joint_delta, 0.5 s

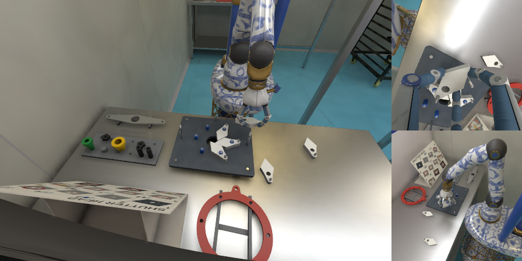R joints -7 4 0 134 8 36 0, 388 63 130, 10 10 -99, 99 2 11, 47, tips 0 -34 147, 27 15 146, -27 15 146. Torso joints 559. Base. Camera 920 -62 620, -67 -12 -73, -17 99 -1

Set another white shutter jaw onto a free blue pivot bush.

R529488474500509515504485t500514496i494490497m508489496 B500500500
